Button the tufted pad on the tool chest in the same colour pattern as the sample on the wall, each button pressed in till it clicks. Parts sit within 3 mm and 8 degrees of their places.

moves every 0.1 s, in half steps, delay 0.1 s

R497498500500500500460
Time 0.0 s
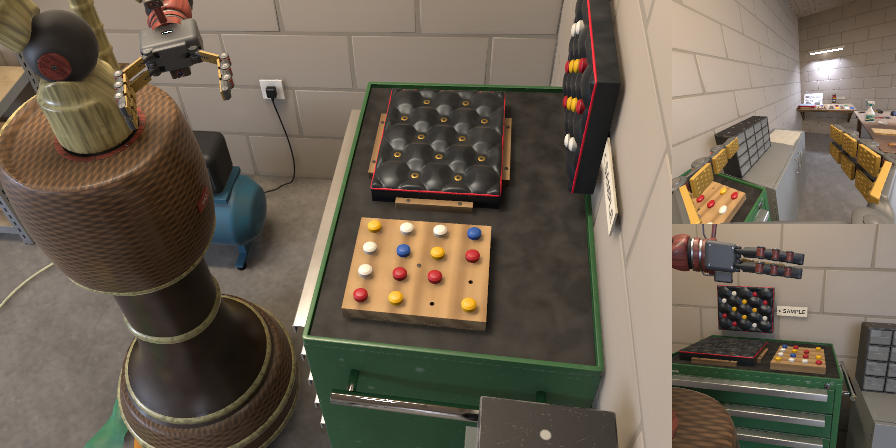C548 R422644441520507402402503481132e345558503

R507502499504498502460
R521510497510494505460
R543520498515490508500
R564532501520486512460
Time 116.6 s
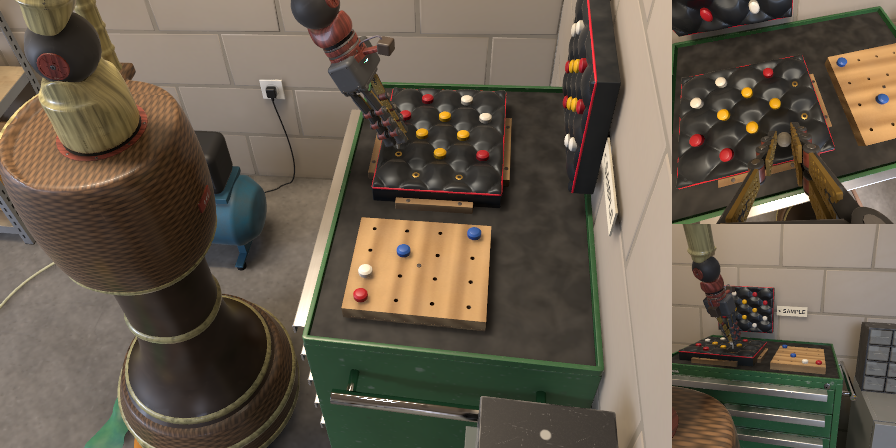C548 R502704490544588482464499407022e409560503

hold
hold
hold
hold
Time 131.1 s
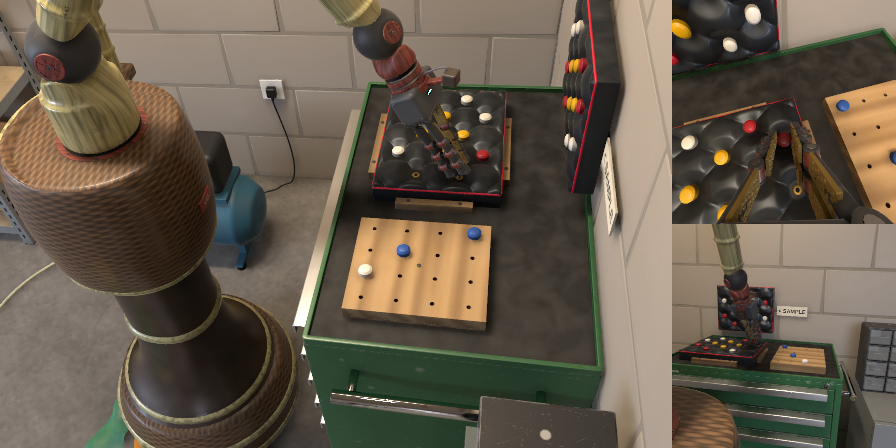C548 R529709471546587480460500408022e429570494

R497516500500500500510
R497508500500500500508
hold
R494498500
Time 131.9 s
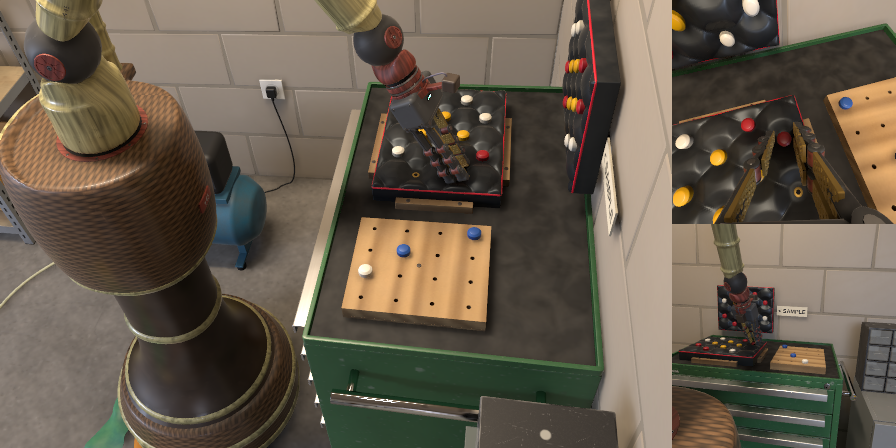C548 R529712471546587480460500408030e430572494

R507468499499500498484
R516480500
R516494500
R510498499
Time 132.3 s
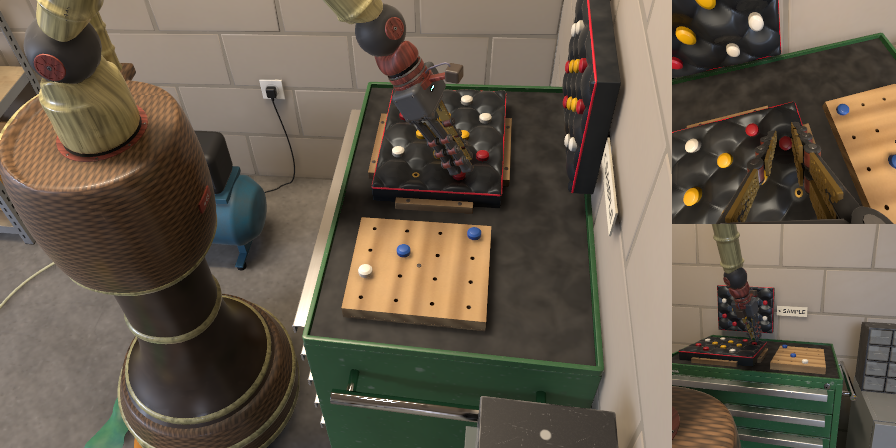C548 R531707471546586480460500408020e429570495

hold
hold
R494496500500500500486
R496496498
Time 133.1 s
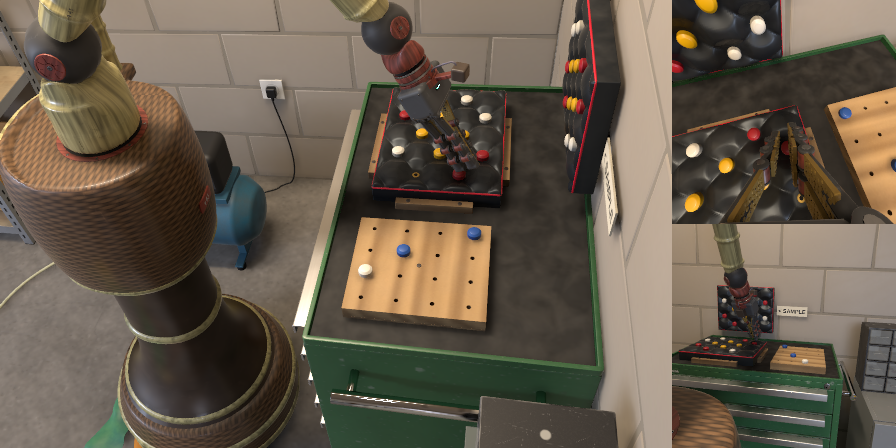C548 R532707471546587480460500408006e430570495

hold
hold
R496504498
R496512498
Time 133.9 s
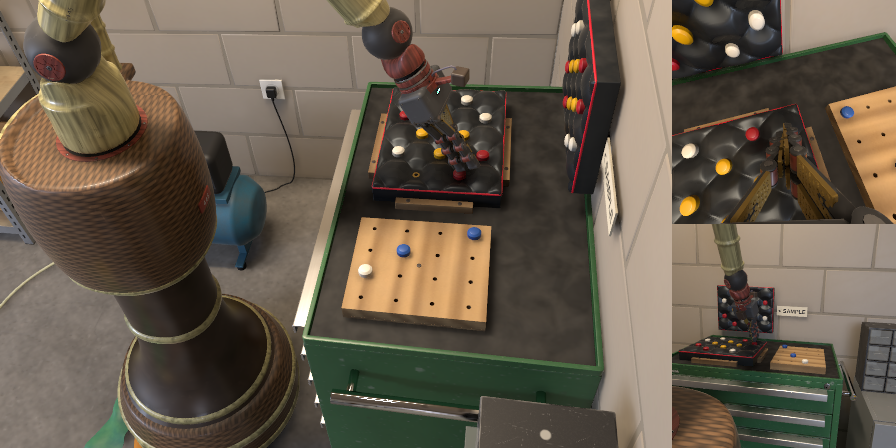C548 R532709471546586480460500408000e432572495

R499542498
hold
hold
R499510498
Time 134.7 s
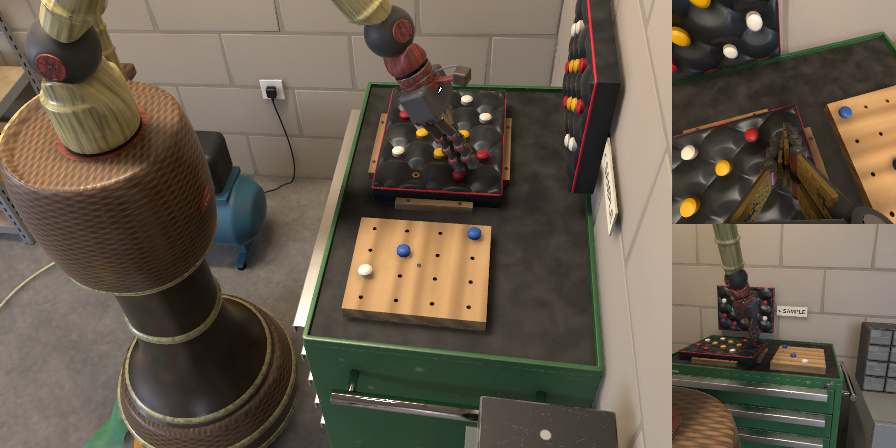C548 R532708470545587479458499409000e430570494

R420476421502524499500
R422488417500526500500
R424496417500526500500
R426500419500526503500
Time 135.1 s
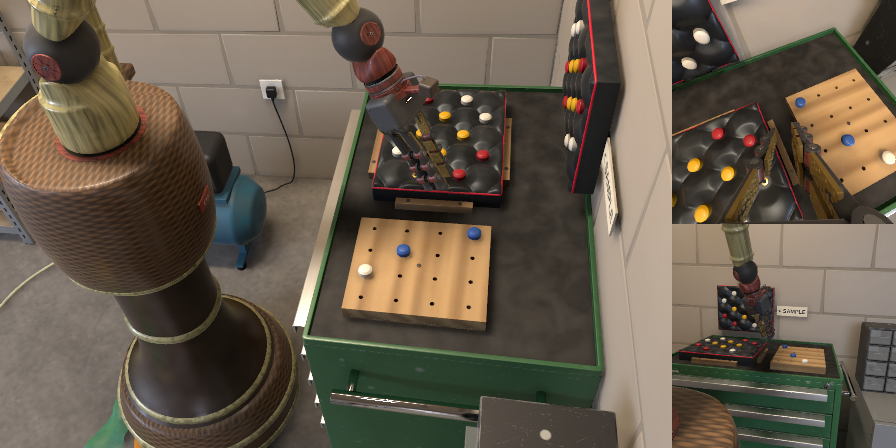C548 R516703455542587473444501417029e421564490

R423500419500526503500
R422504417498526501500
R420508418500526500500
R425514422501526502500
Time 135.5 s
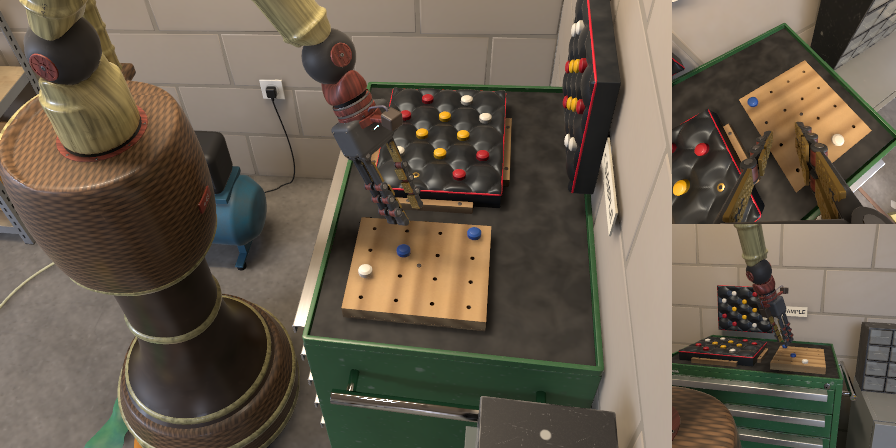C548 R501704438535587466430501429036e414563484

R432518429500526503500
R446516443498522501500
R461510460498516501500
R479502481498510501500
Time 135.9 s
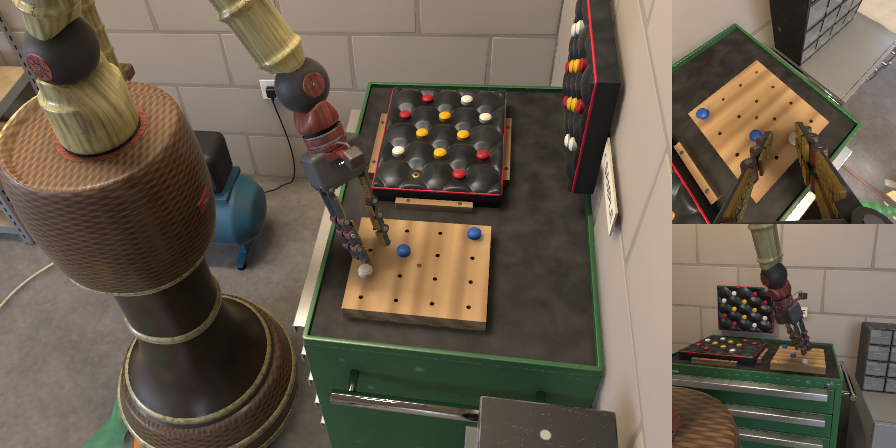C548 R486707424528588461419501442036e410564479

hold
hold
hold
hold
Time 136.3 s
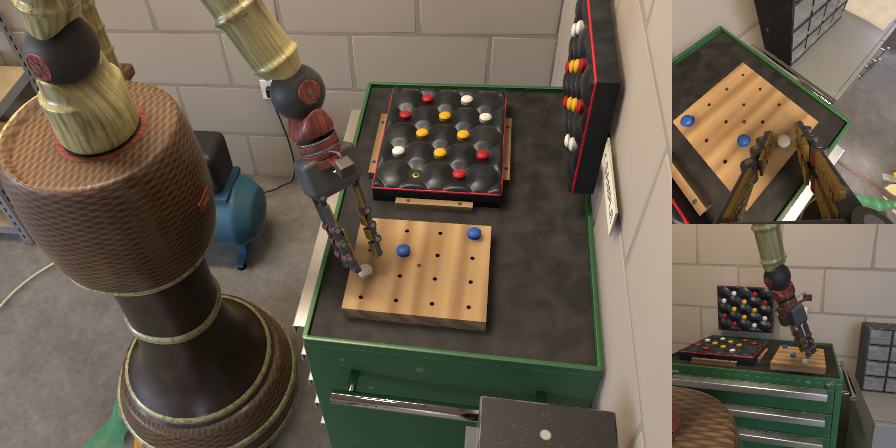C548 R484708421526588460416500445036e410564478

R497498500
R497504500
R497518503
R497526503
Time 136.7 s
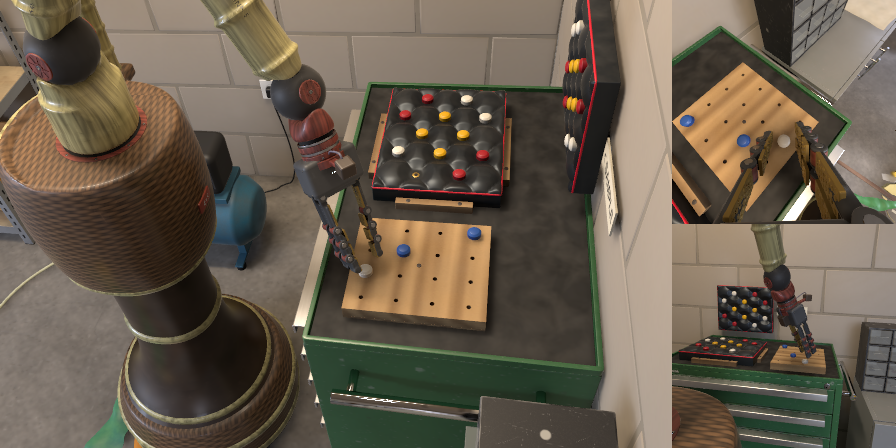C548 R484709421526588460416500445036e410565478

R498528501
R498520501
R497514503
R497506503
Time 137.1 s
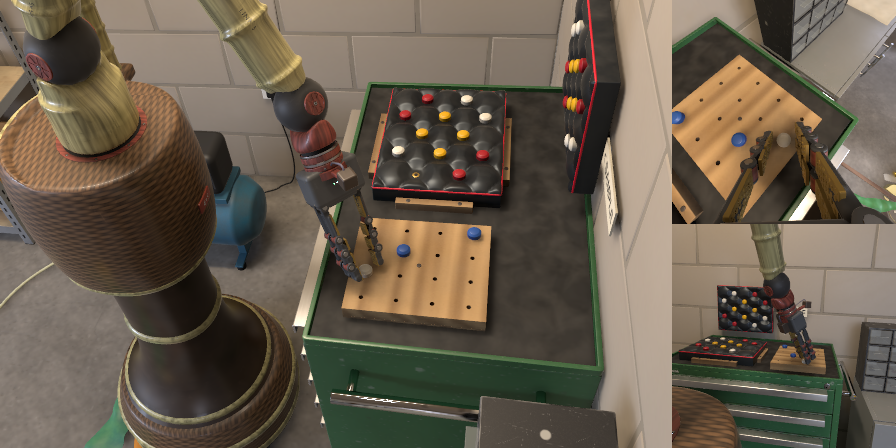C548 R484715421526588460416500445036e412569477

hold
hold
hold
R496502501500500500464
hold
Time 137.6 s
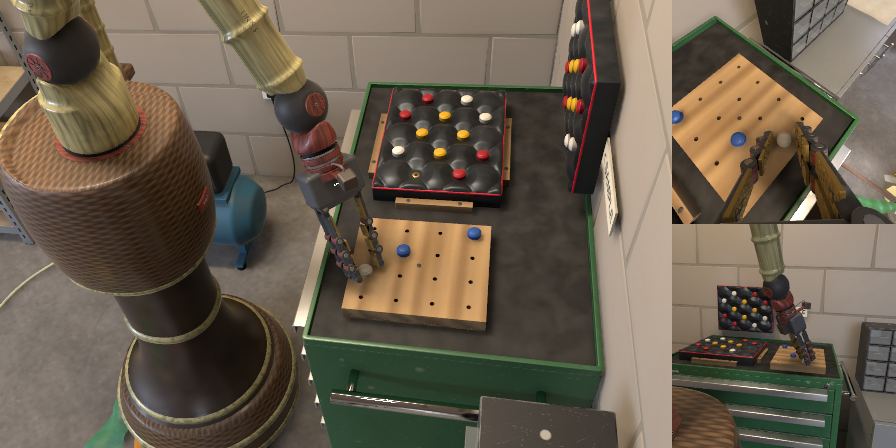C548 R484715421526588459416500445036e412569477

hold
hold
hold
hold
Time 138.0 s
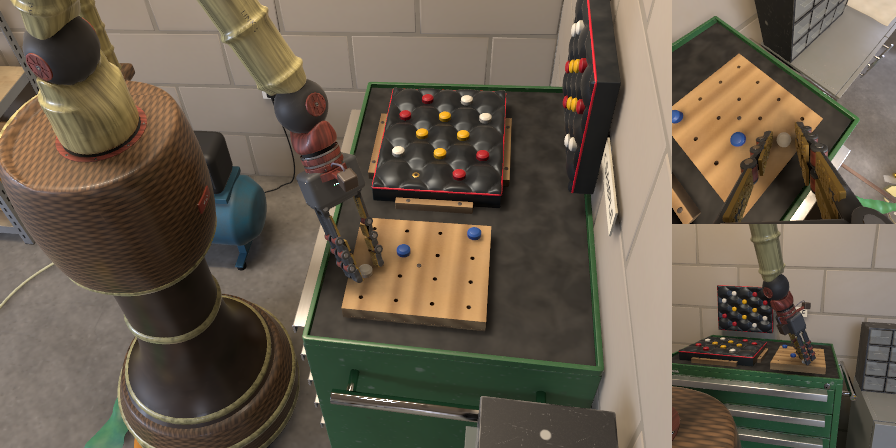C548 R484715421526587459416499445035e412569477

R500502503
hold
hold
hold
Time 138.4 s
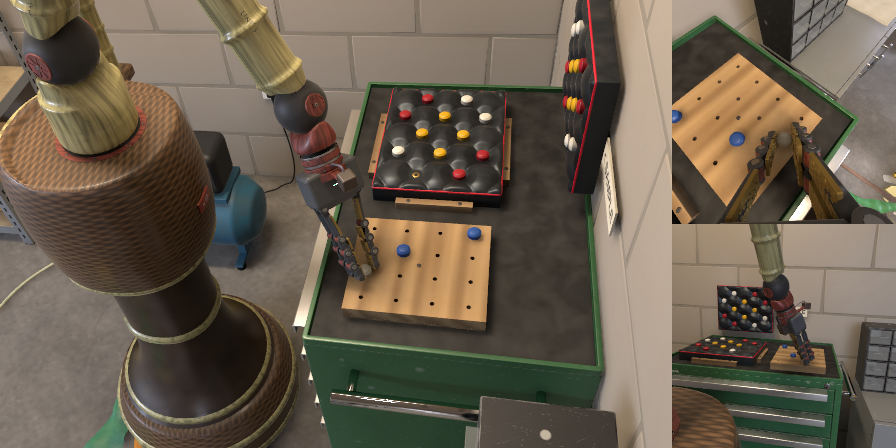C548 R484715421526588459416499445023e412570477

R500494503
R500482503
R498466501
R496450501502500499500
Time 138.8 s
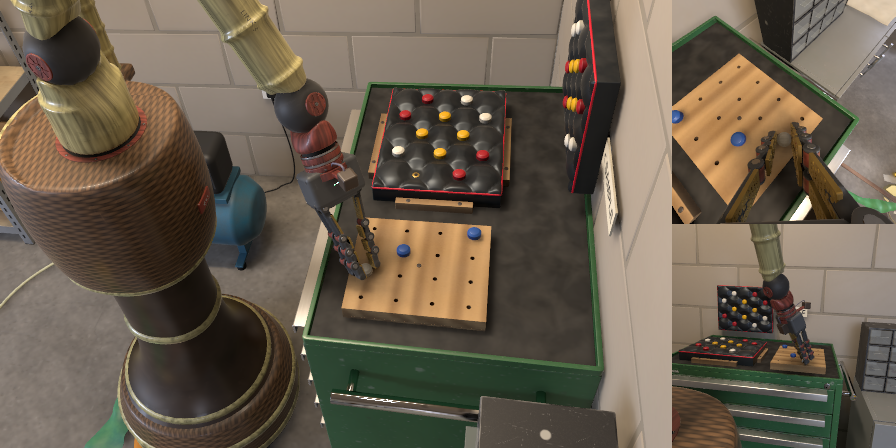C548 R484714421526588459416499445022e412569477

R503446513502496499500
R514452535500488500500
R528466563498480501500
R538478588500474500500
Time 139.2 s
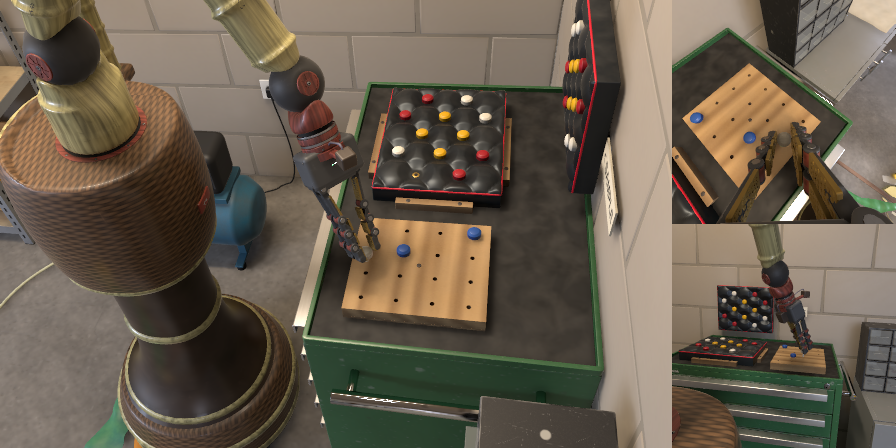C548 R486704426528588461419500441022e408561482

R543488603500470500500
R544494607500470500500
R545496606502470499500
R545498606503468500500
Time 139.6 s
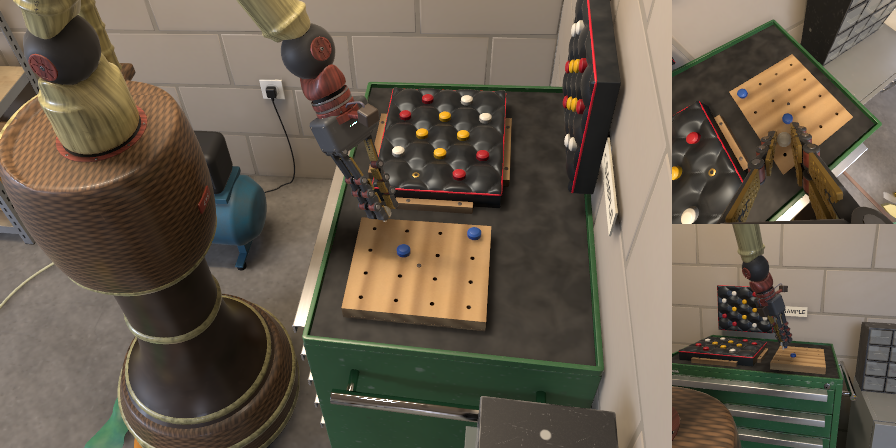C548 R495702444535587466431499427022e409560488

R544504601503468500500
R540508597502468499500
R534512584502472499500
R526510565502478499500
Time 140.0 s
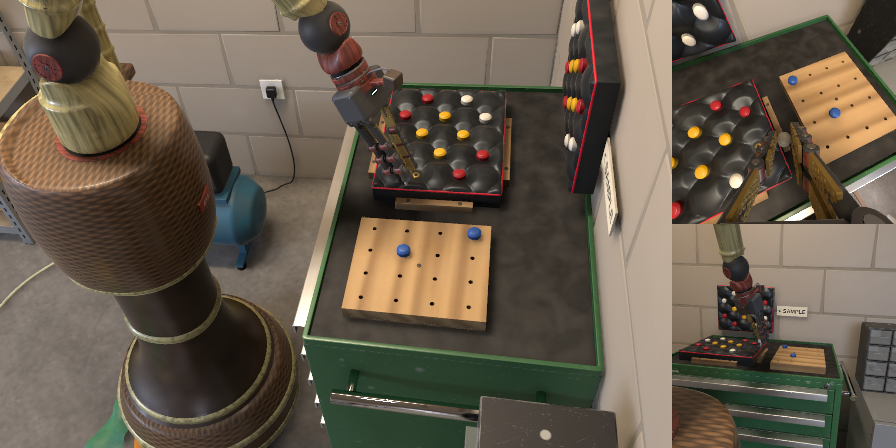C548 R505702465541588475449499414022e412560494

R515506540503484500500
R505502515
R497500500502498499500
hold
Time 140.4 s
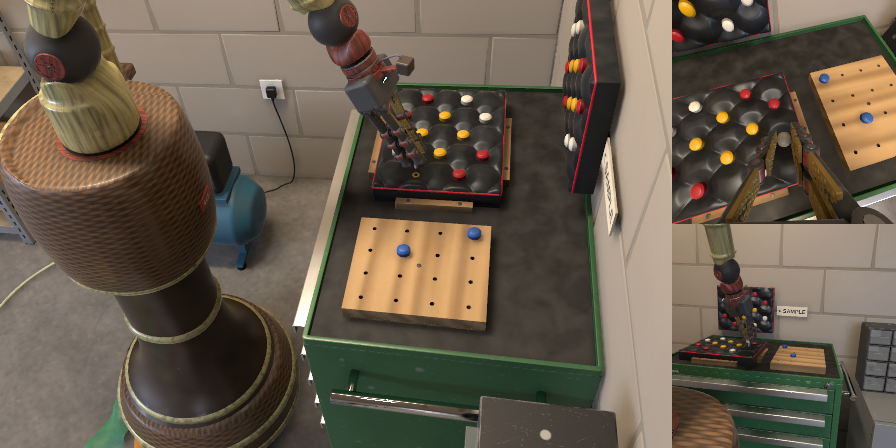C548 R509704475543588480460500409022e416561497

hold
hold
hold
R498508501
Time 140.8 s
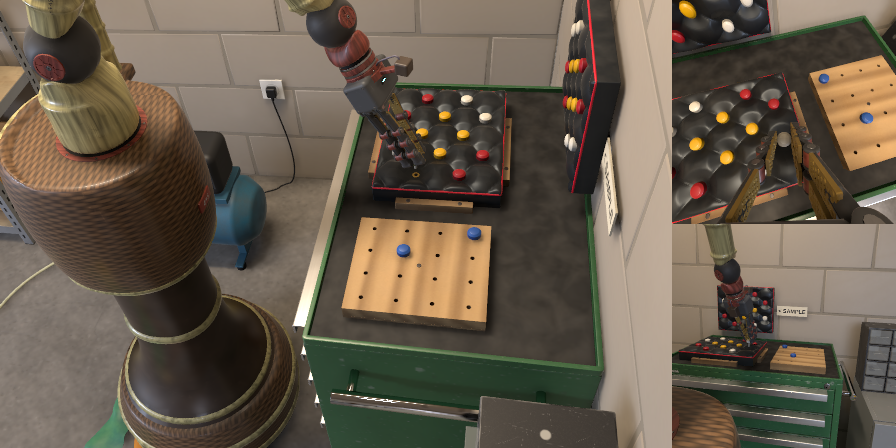C548 R509704475544588481460500409022e415561497

R497514503
R496514501
R494510500
R496510498
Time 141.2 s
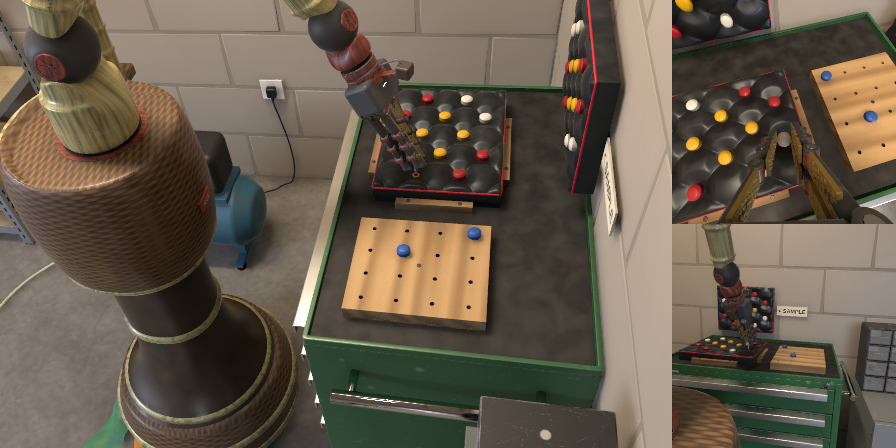C548 R509707475544588480460500409022e416563497

R496512498
hold
R496508498
hold
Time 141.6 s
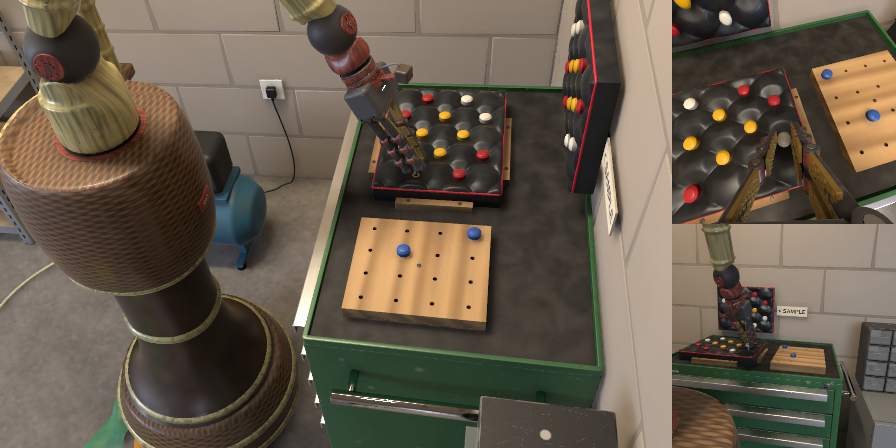C548 R509708475544587480460500409022e416565497

hold
R496494498
R496482498
R499480498
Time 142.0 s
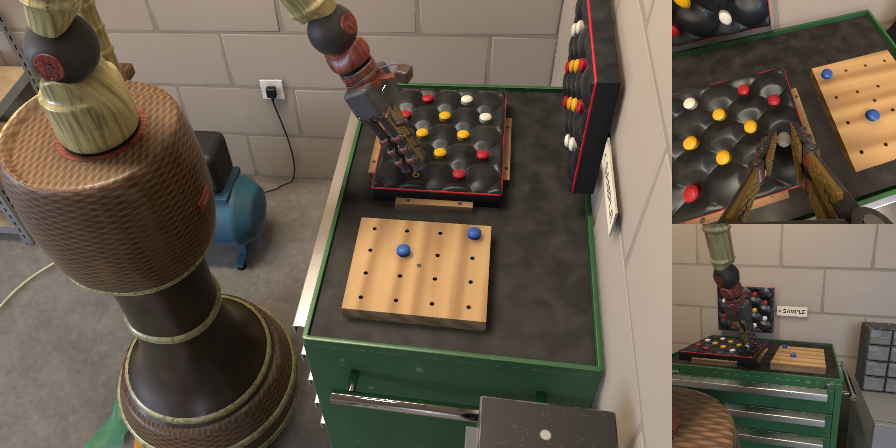C548 R509708475544588480460500409022e416564497

R496488498
hold
hold
hold
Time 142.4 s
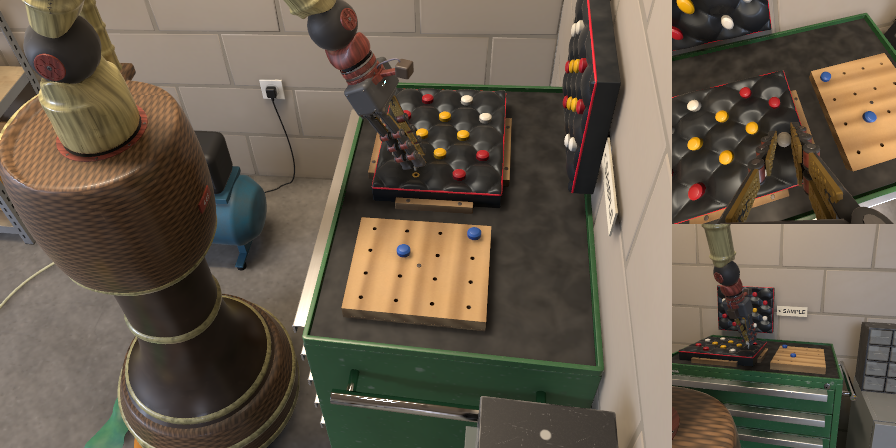C548 R509706475544588480460500409022e416562497

hold
R496500498
R496502495
R496506495
R497508497
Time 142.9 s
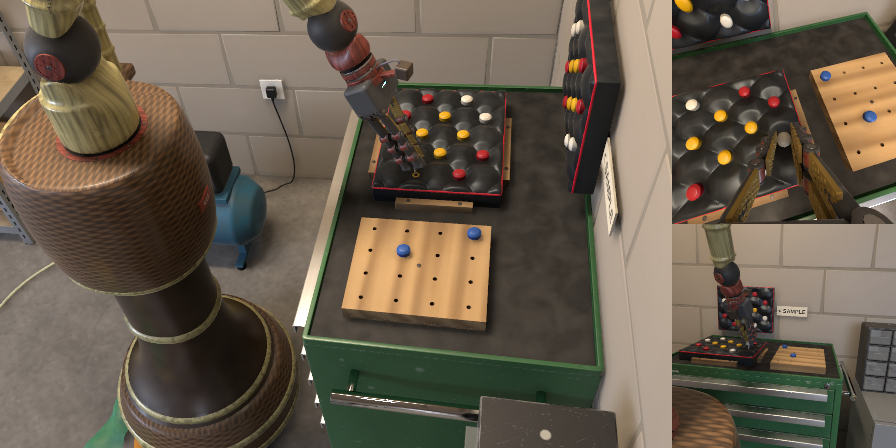C548 R509707475544588480460500409022e416563497

R496510498
R496510498
R497506500
hold
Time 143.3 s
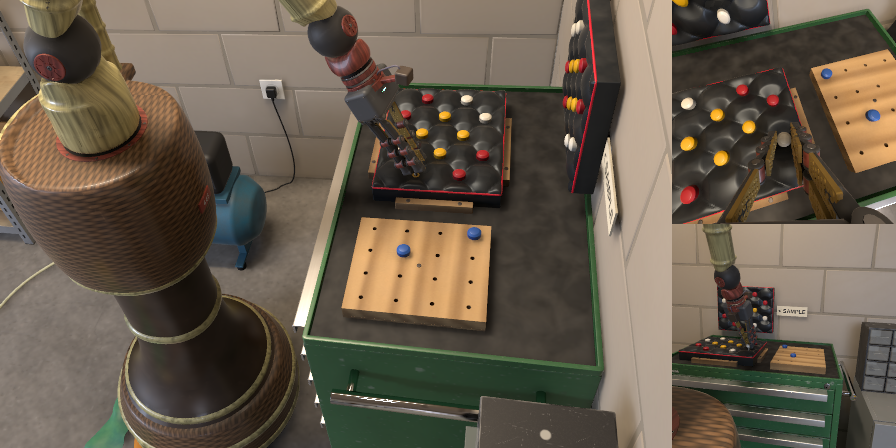C548 R509709475544588480460500409022e416565497

hold
hold
R496500498
R496504498
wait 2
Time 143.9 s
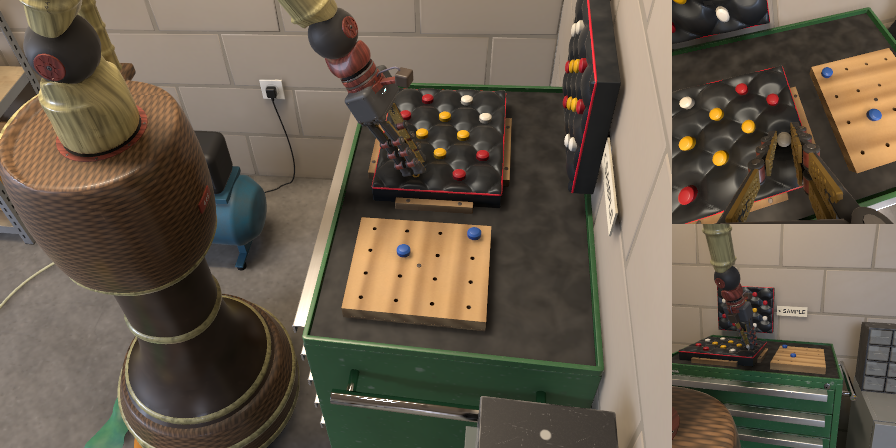C548 R509710475544588480460500409022e417566497

hold
hold
R497506500
R497512500500500500510
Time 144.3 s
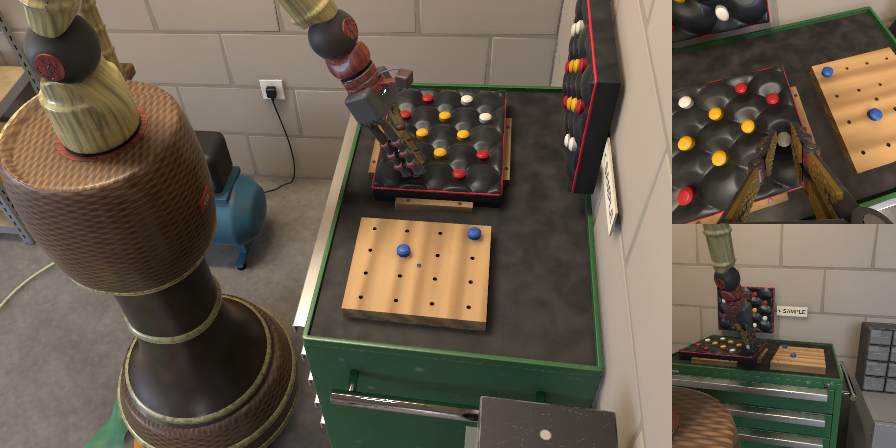C548 R509710475544588480460500409022e417566497

R497508500500500500508
R496500498
hold
hold
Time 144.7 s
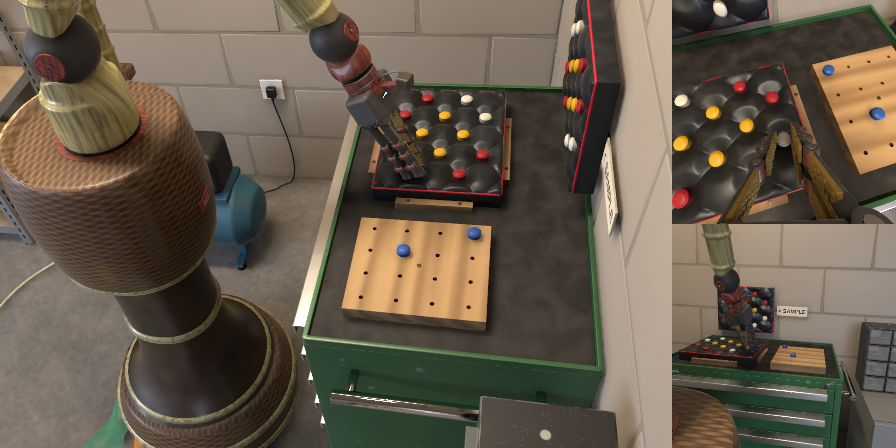C548 R509712475544588480460499409023e417567497

hold
R499496498
R500480500
R504466499500500500484
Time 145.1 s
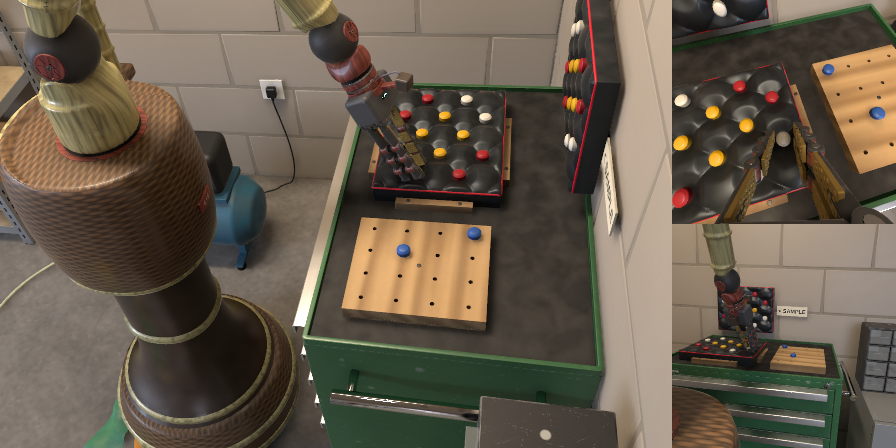C548 R509712475544588480460500409030e417567497

R513472500
R520490502
R514498501
hold
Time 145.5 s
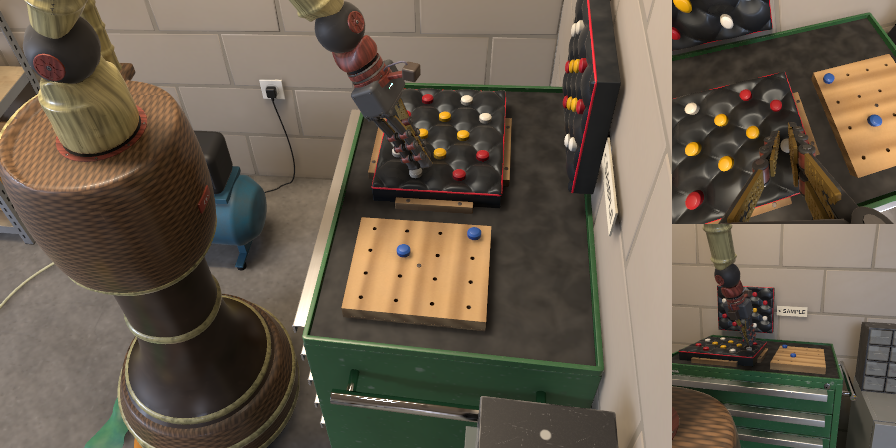C548 R512708475544588480460499409014e419564497

R496496498502500499500
R496494498502500499486
hold
hold
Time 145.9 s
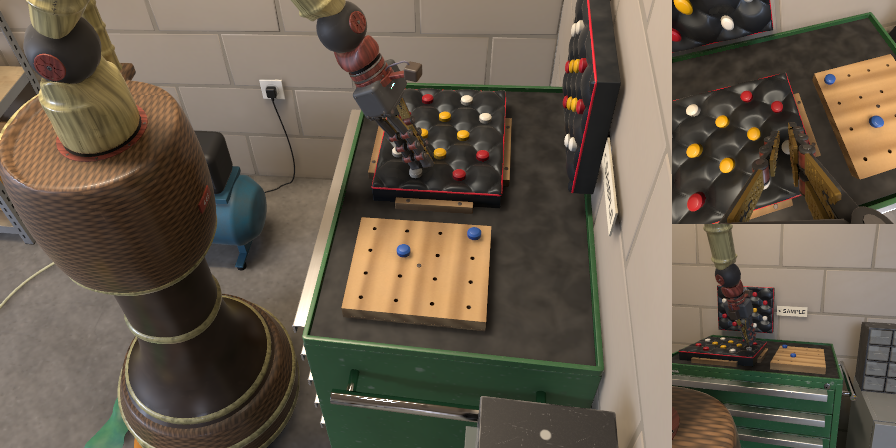C548 R513707475544588481459500409014e419564497

hold
hold
hold
R496498498
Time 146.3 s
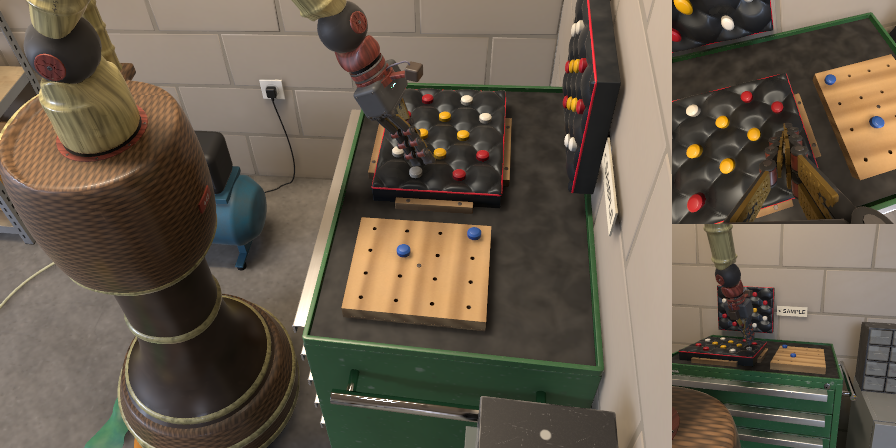C548 R513707475544588481459500409000e419564497

R496506498
R499516498
R499522498
R499522498
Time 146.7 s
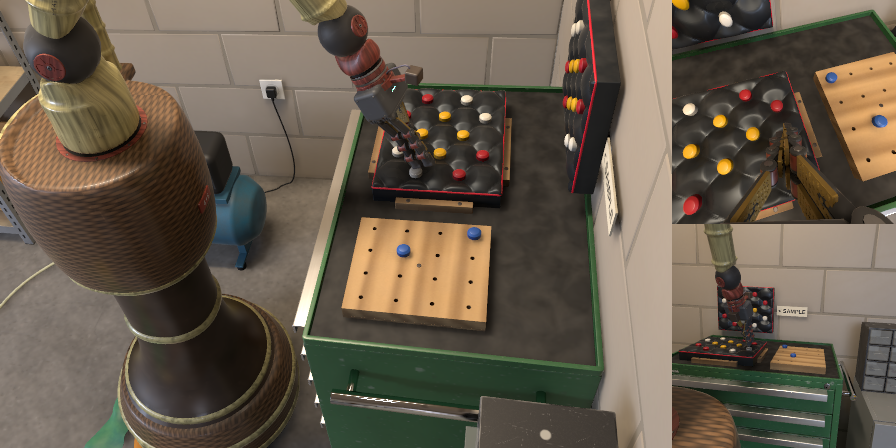C548 R513710475544588481459500409000e420565496

R499528498
R499536498
R500536497
hold
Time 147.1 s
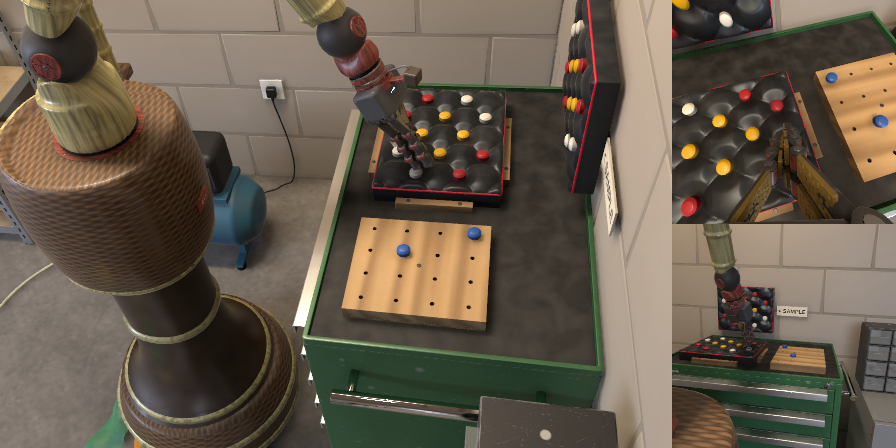C548 R513710475544587480459500409000e421567497

hold
R499506498
R496478498501500502540
R493448498502500499540
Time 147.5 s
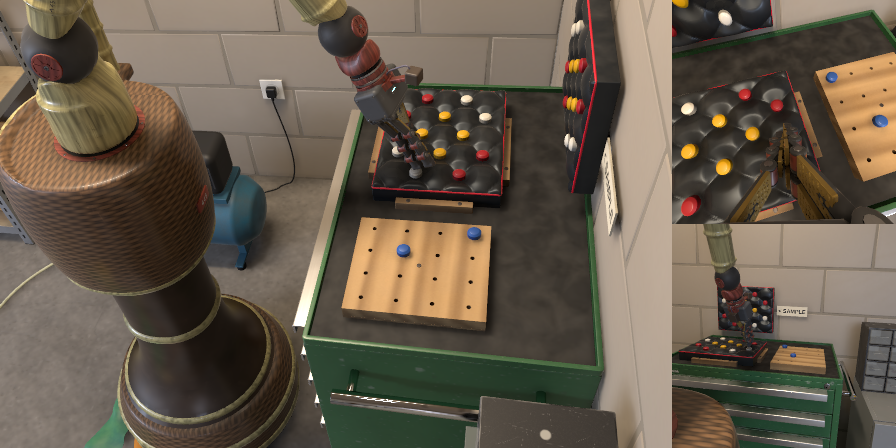C548 R513710475543588480459499409000e422566497

R486416499500500497540
R464402504500500497540
R451402507502500499540
R446410507501500502540
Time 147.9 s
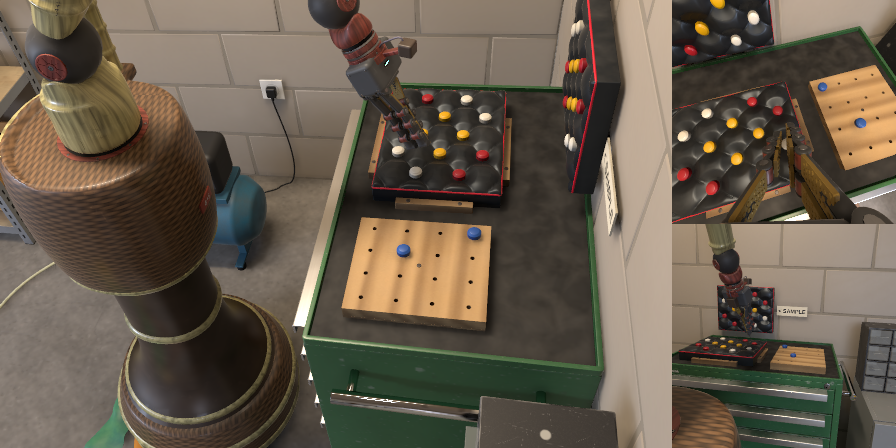C548 R509694476544587480459500409011e412556498

R447422509501500502540
R456440506501500502540
R465456506501500502537
R480476501
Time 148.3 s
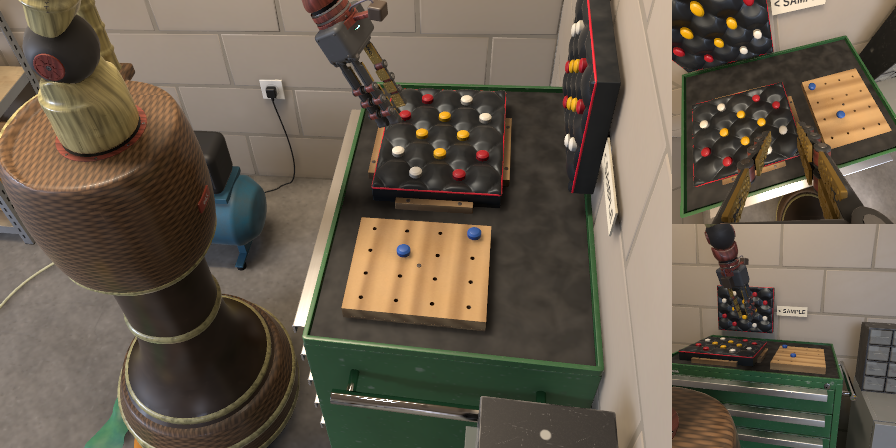C548 R499679478544588481459500409046e395547500

R492490499
hold
hold
hold
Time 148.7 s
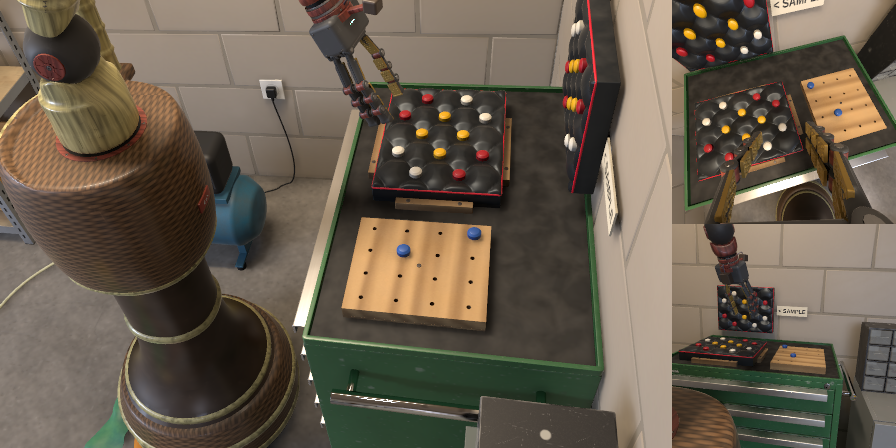C548 R498677478544588481459500409070e391546500

hold
hold
hold
hold
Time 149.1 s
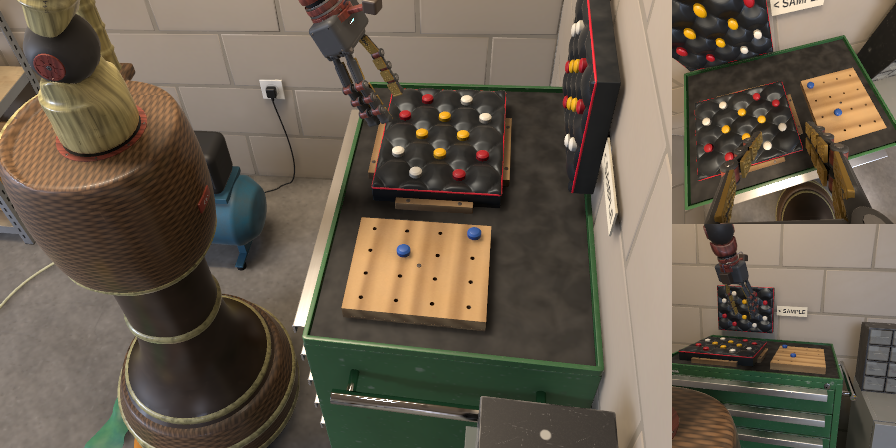C548 R498677478544588481459500409070e391546500

hold
hold
hold
hold
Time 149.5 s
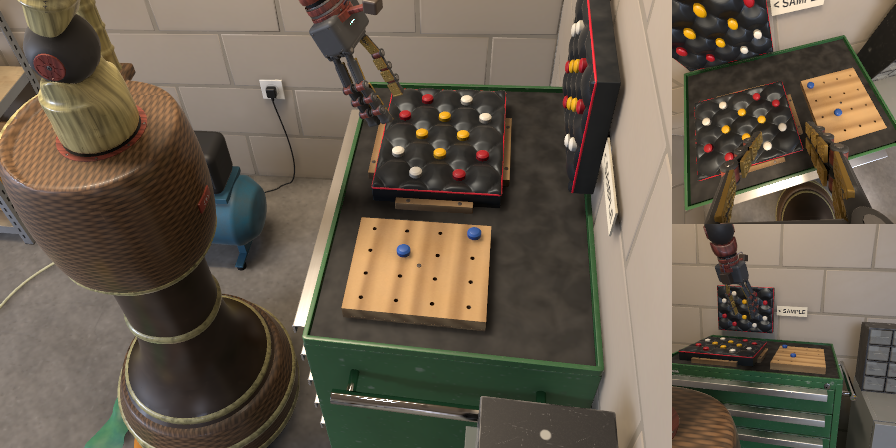C548 R498677478544588481459500409070e391546500

hold
hold
hold
hold
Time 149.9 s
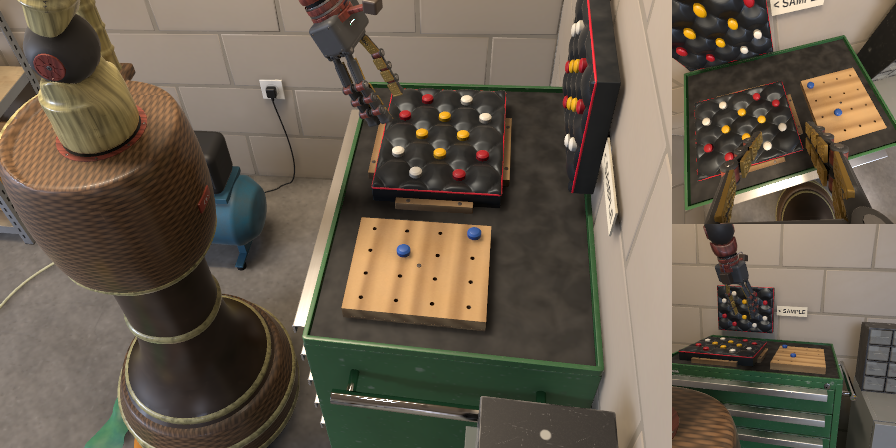C548 R498677478544588481459500409070e391546500

done
